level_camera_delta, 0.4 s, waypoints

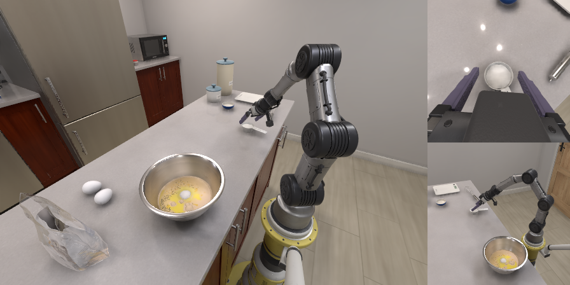R 184 446 842, -22 76 62, 94 0 33, 80. Camera 509, 0 57 82, 100 0 0

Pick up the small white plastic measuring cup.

R496537514
